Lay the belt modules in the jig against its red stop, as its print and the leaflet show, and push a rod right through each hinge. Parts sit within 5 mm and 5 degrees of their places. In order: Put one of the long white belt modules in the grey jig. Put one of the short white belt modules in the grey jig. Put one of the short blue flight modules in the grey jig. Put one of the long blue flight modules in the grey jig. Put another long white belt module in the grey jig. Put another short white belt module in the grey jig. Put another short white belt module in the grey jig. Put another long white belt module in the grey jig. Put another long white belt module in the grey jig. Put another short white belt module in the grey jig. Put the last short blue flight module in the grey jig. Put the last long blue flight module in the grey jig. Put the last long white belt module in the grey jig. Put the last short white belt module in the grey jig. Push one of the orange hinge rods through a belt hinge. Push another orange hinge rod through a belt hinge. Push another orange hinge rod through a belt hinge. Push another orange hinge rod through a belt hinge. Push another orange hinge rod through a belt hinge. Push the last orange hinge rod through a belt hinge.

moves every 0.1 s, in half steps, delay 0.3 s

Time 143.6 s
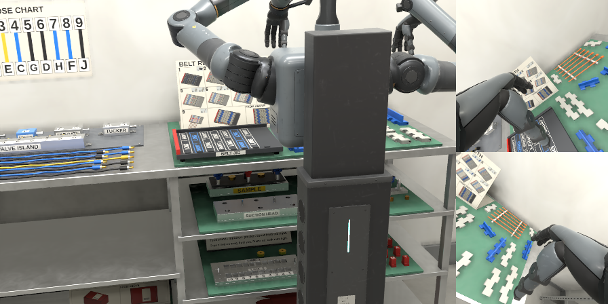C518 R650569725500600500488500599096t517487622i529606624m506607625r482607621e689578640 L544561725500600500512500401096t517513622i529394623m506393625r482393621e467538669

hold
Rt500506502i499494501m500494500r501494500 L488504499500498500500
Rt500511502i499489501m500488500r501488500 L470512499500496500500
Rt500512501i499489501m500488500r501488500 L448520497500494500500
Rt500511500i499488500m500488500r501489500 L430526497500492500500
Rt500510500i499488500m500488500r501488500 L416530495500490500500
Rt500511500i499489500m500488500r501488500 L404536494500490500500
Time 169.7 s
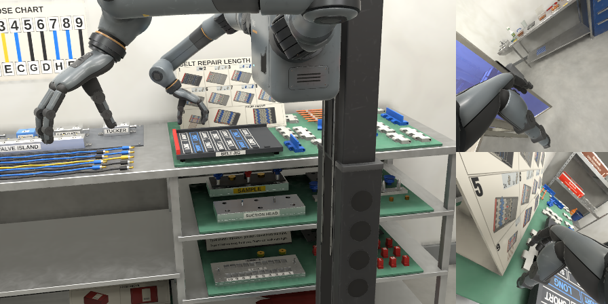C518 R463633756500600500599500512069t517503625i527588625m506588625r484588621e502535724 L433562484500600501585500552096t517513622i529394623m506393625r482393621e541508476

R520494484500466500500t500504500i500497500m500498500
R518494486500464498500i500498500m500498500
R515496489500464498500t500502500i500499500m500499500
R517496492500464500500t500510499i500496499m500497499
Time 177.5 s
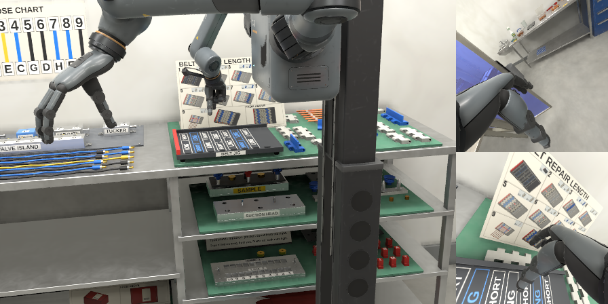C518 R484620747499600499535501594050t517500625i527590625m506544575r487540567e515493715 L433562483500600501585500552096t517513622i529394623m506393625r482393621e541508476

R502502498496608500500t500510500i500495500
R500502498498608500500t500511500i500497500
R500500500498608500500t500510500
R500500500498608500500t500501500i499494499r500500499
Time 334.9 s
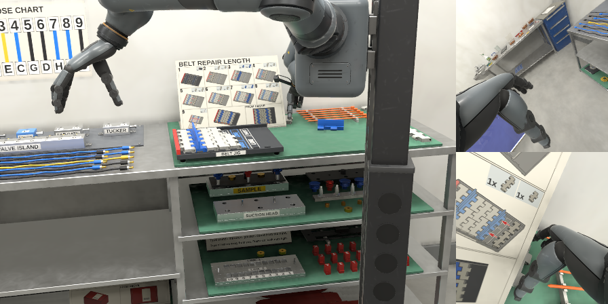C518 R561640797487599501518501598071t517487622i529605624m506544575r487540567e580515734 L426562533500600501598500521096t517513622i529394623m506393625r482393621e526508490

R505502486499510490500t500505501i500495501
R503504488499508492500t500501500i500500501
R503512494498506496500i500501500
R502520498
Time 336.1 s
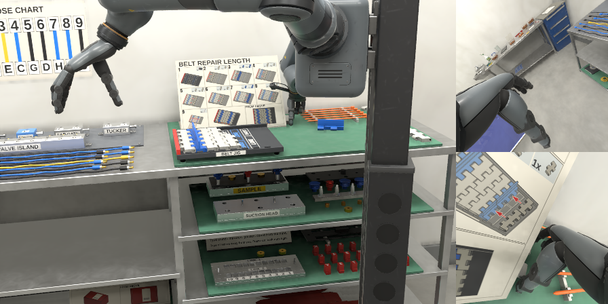C518 R564645794496600501528500596058t517496624i528596625m506544575r487540567e579519736 L426562533500600501598500521096t517513622i529394623m506393625r482393621e526508490

R494500499
R496502500
R496502500 L500500498
Rt501500499
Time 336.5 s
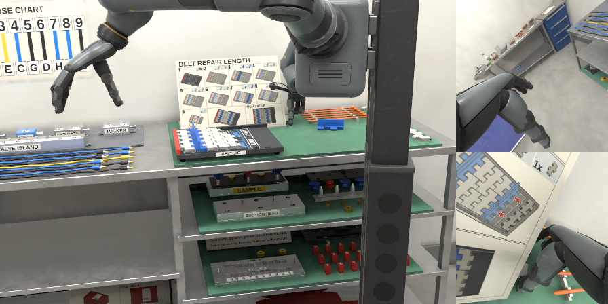C518 R563645794496600501528500596058t516496624i528597625m506544575r487540567e579519735 L426562533500600501598500521096t517513622i529394623m506393625r482393621e526508490

Rt501505500i499494500
Rt501510500i499489500
Rt501513500i499488500
R500502500500500498500t501508501i500495501r500500499
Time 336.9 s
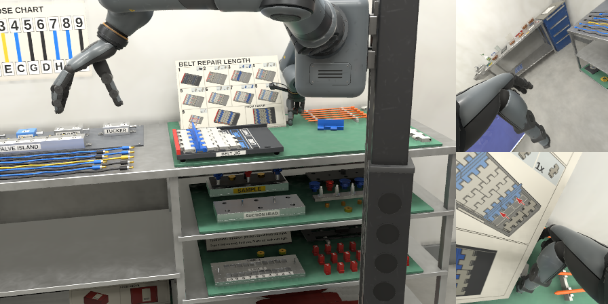C518 R563645794496600501528500596058t516496623i528596625m506544575r487540567e579519736 L426562533500600501598500521096t517513622i529394623m506393625r482393621e526508490

R502504502t501514500i499489500m500500497r500500497 L500500504
Rt501518500i499484499 L500498504
Ri499485499m500500497r500500497
Rt502519499i499485499m500500497r500500497
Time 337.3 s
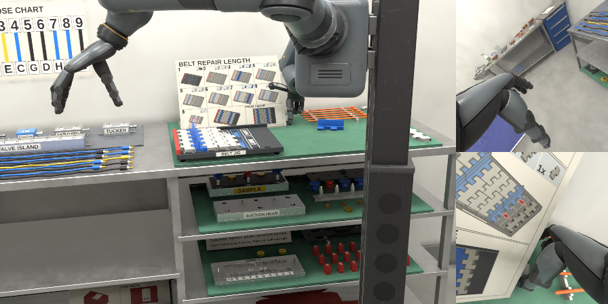C518 R562645794496600501528500596047t516503623i527588625m506544575r487540566e579519735 L426563533500600501598500522096t517513622i529394623m506393625r482393621e526508490

Rm500500497r500500497
Rm500500497r500500497
Rt502519500m500500497r500500497
R506500503
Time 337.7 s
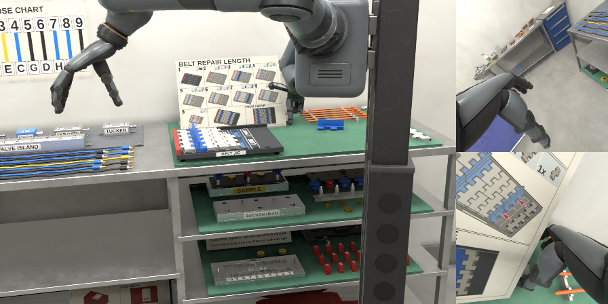C518 R562645794496600501528500596045t516504623i527586625m506544570r487540562e579519736 L426562533500600501598500521096t517513622i529394623m506393625r482393621e526508490

R512494503m500500497r500501498
R518484504
R516472502m500500497r500501498
R515466493
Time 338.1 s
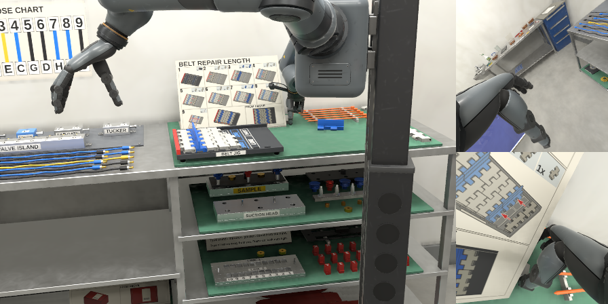C518 R563645794497600501528500596044t515505623i527586625m506544567r487540559e579519735 L426562533500600501598500521096t517513622i529394623m506393625r482393621e526508490

R516466482
R516476463
R514488441
R510498423
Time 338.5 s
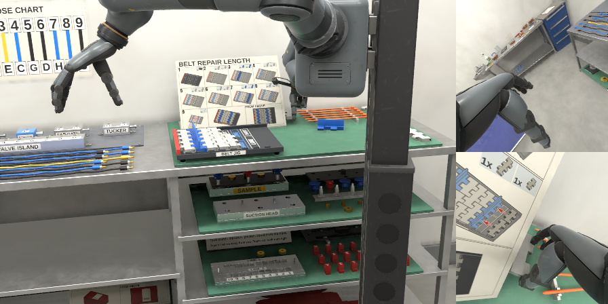C518 R566640794497600501528500596044t515505623i527587625m506544564r487542557e581514734 L426562533500600501598500521096t517513622i529394623m506393625r482393621e526508490

R511500413 L500500498
R509500412
R502500418500504500500e509488493
R490502423500508500500
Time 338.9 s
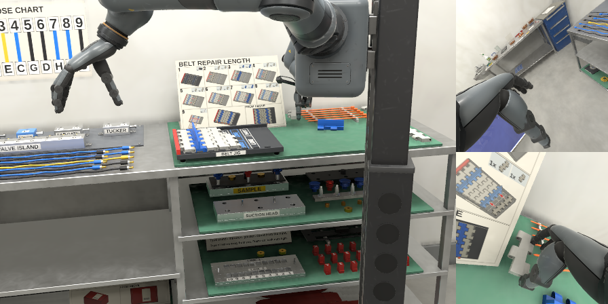C518 R569636779497600501528500596044t515505623i527587625m506544564r487542557e582507731 L426562533500600501598500521096t517513622i529394623m506393625r482393621e526508490

R478504423498510500500 L500500502
R473508427498510500500
R474510437500510500500
R483518454500508500500
